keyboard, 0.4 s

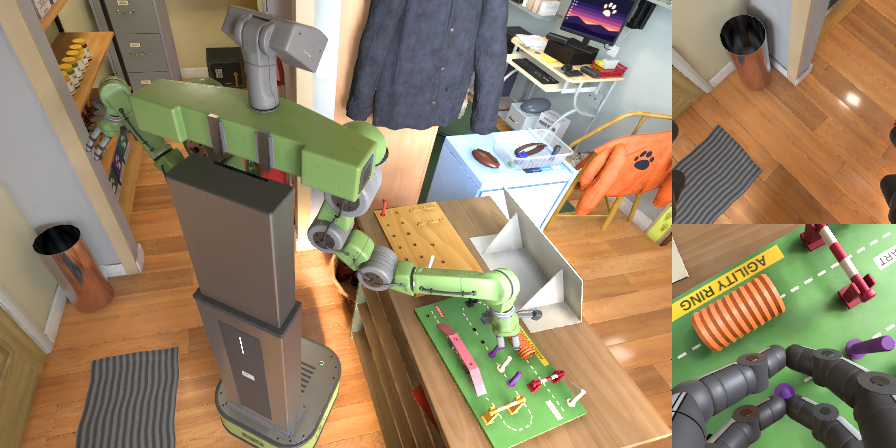R 547 982 555, 42 91 -7, -17 0 -99, 0, tips 18 -5 147, 18 8 147, -18 8 147, -18 -7 147. L -698 779 1128, -41 87 28, 56 0 83, 126, tips 18 74 147, 18 -74 147, -18 -74 147, -18 74 147. Base. Camera 1093, 4 70 71, 100 -6 0

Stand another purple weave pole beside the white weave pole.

R> a1 f5 L> a1 f1
